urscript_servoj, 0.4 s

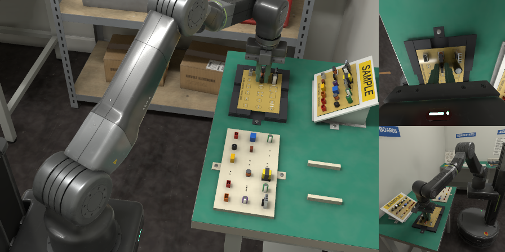R joints -63 63 43 0 74 -25, 432 589 20, 0 0 -100, 100 -4 0, 13. Torso joints 381. Base. Camera 374 -618 960, -9 72 -69, 99 14 1
servoj([-1.0998, 1.0999, 0.7493, 0.0027, 1.2957, -0.4342])
rq_move(225)
set_torso([0.381])
set_base([0.000, 0.000, 0.0000])

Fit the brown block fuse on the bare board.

servoj([-1.0676, 0.9528, 0.9313, 0.0027, 1.2591, -0.4666])
rq_move(226)
set_base([0.000, 0.000, -0.0001])
